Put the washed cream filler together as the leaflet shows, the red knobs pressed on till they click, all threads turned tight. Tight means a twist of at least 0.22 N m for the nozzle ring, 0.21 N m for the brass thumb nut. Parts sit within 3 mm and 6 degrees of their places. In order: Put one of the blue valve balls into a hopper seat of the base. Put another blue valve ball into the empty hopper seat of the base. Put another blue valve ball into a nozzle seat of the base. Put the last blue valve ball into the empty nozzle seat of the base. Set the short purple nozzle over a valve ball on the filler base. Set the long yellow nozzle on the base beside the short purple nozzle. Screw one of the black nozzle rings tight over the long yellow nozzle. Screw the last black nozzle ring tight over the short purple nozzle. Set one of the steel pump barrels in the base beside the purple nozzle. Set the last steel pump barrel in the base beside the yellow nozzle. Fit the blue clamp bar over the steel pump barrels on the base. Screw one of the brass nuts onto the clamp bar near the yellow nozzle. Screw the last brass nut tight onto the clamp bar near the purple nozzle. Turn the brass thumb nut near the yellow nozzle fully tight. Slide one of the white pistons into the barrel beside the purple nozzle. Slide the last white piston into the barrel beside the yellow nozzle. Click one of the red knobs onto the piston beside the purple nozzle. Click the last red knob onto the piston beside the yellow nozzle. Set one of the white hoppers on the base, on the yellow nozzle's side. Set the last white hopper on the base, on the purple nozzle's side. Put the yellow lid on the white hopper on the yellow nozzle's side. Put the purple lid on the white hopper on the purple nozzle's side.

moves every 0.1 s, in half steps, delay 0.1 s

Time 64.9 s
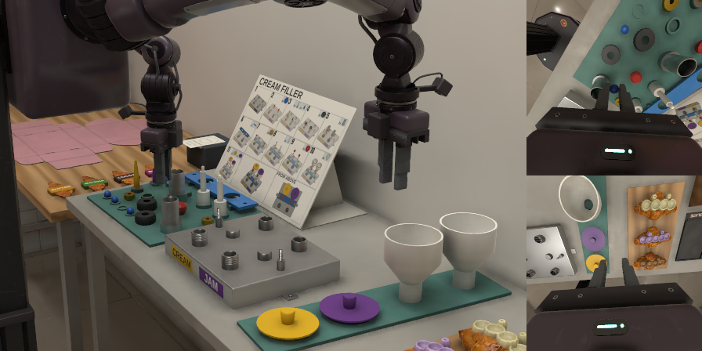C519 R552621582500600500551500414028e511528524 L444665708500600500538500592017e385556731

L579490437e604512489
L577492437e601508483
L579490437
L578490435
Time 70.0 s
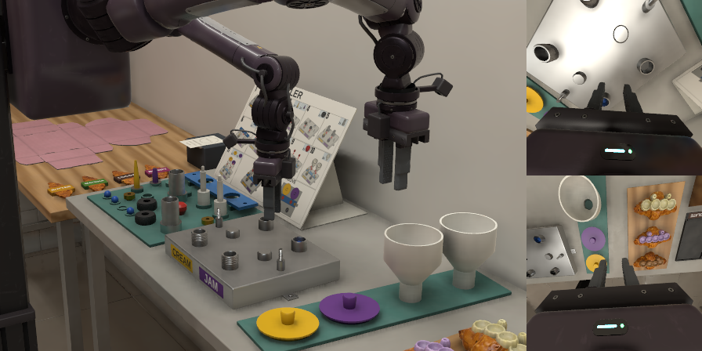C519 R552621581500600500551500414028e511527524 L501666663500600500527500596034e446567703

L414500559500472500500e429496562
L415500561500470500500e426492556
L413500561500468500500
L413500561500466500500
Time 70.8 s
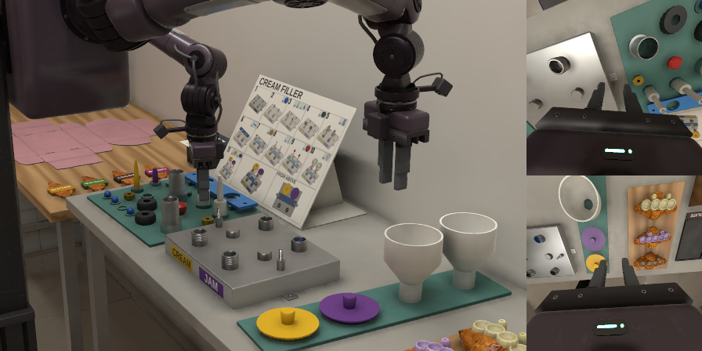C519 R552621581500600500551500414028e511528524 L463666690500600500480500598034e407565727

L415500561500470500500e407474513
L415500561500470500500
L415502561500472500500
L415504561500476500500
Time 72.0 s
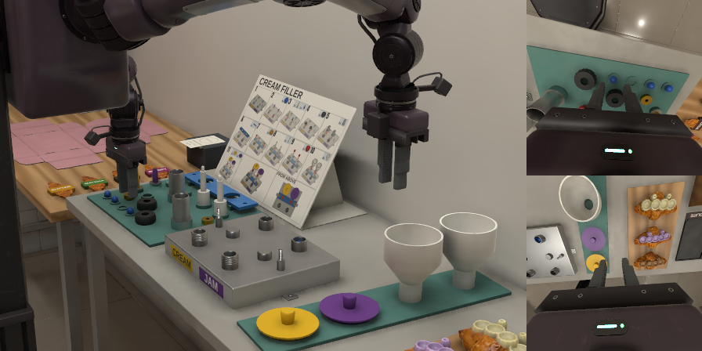C519 R552621582500600500551500414028e511527524 L419678723500600500439500579034e366556727

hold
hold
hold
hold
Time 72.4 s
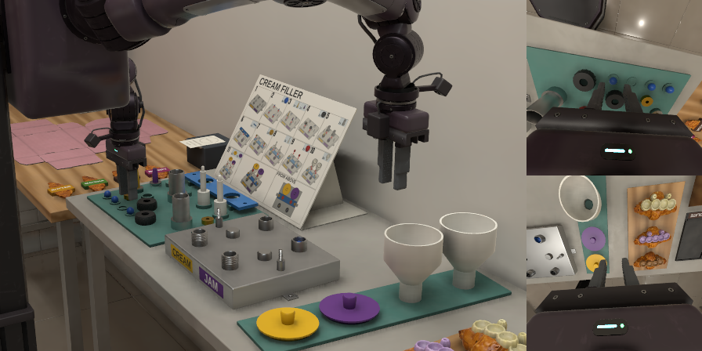C519 R552621582500600500551500414028e511527524 L419679723500600500439500579034e366556727

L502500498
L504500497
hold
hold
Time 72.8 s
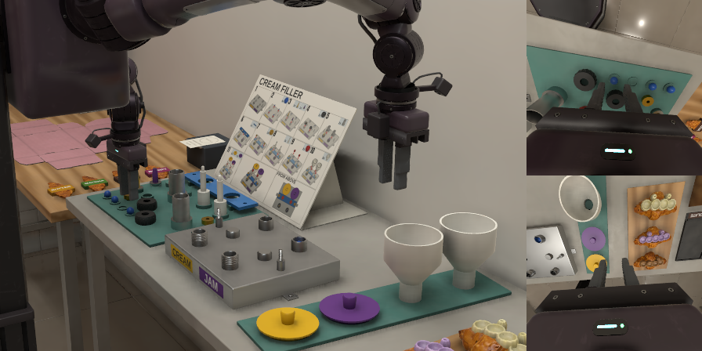C519 R552621582500600500551500414028e511527524 L420679723500600500439500579034e366556727

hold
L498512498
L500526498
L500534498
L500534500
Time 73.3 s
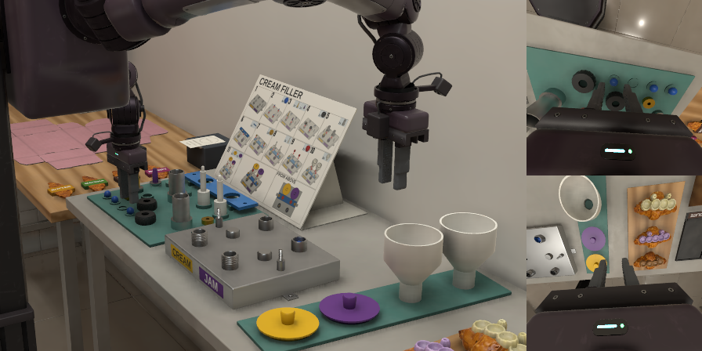C519 R552621582500600500551500414028e511527524 L420682722500600500439500579034e368558728

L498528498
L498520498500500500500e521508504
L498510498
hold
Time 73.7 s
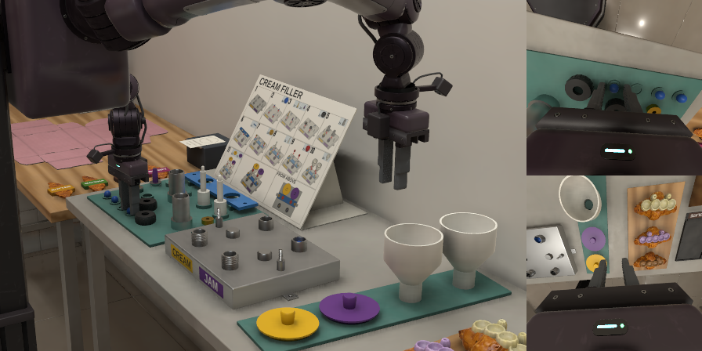C519 R552621582500600500551500414028e511527524 L419689723500600500439500579034e372561728

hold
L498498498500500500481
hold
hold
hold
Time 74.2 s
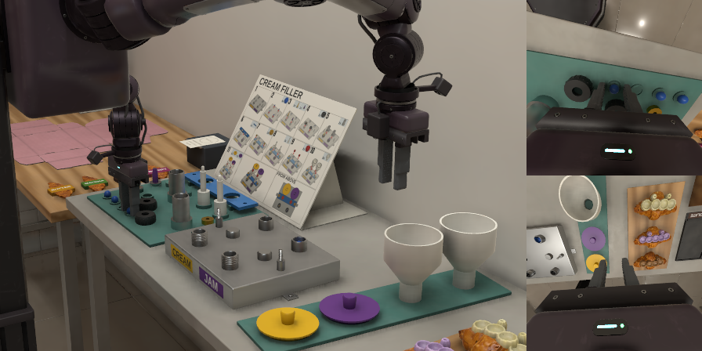C519 R552621582500600500551500414028e511527524 L420689723500600500439500579034e373560728

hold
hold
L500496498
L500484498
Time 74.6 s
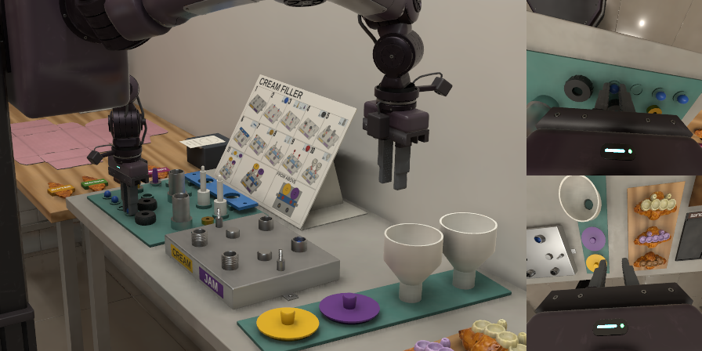C519 R552621582500600500551500414028e511527524 L420689723500600500439500579017e373560728

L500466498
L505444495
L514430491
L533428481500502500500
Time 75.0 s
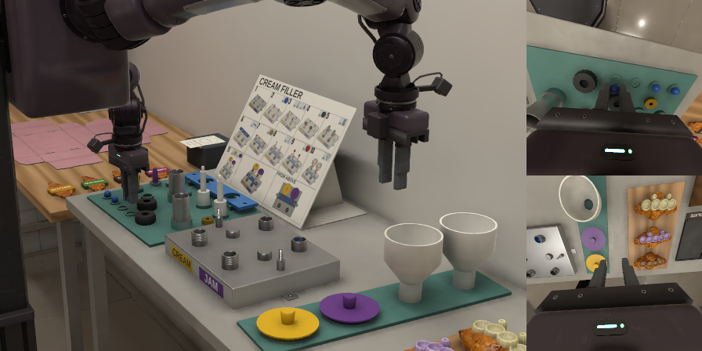C519 R552621582500600500551500414028e511527524 L421680722500600500439500579017e369557728

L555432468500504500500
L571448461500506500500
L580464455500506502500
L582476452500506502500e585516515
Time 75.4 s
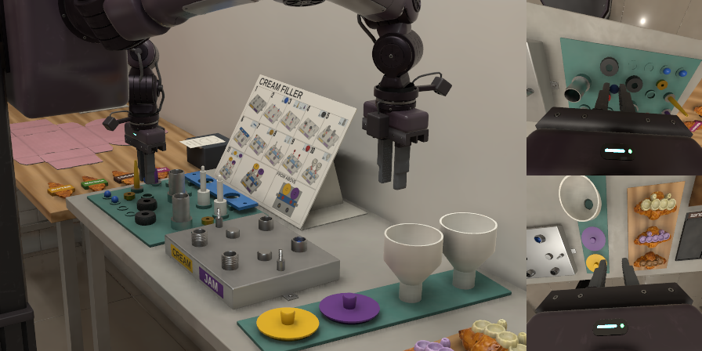C519 R552621582500600500551500414028e511527524 L434667715500600500441500581017e371556729

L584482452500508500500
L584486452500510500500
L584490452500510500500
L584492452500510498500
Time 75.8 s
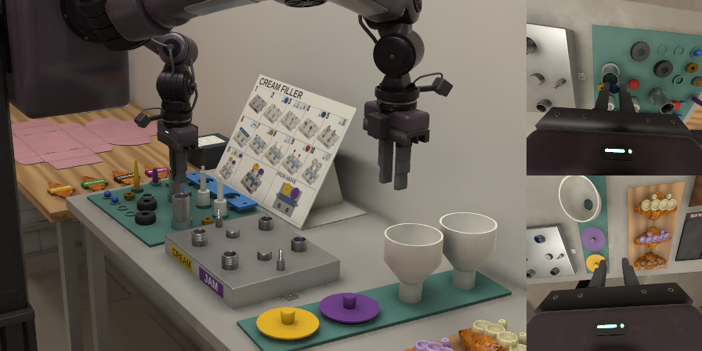C519 R552621582500600500551500414028e511527524 L453663704499600500447499585017e390560731

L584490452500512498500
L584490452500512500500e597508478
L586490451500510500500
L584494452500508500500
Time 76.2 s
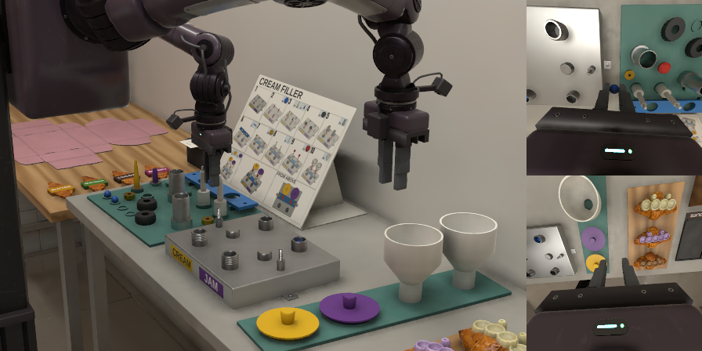C519 R552621581500600500551500414028e511527524 L473661694500600500454500589017e410563727

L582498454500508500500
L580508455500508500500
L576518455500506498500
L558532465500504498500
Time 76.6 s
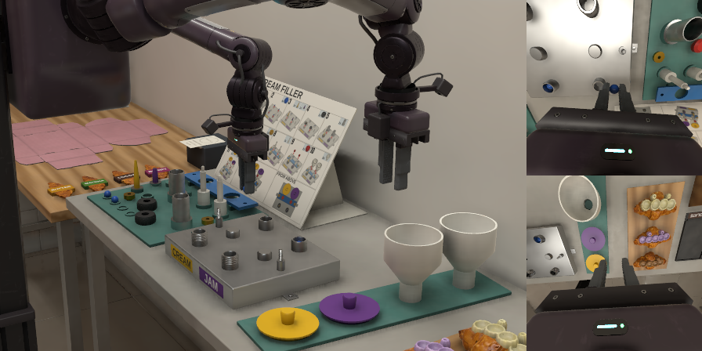C519 R552621581500600500551500414028e511528524 L492662683499600500460499592017e430566718

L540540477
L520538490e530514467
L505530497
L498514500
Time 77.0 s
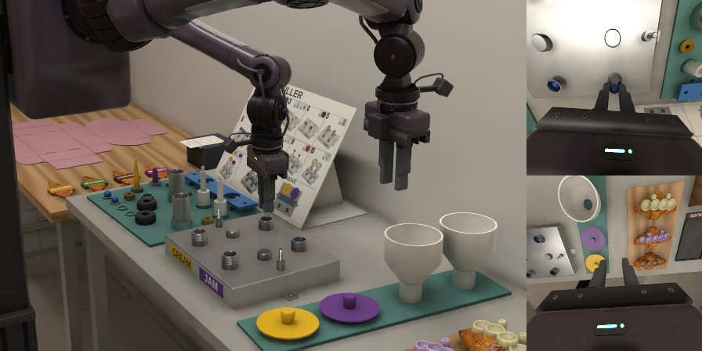C519 R552621581500600500551500414028e511527524 L500671679499600500461500592017e440570709

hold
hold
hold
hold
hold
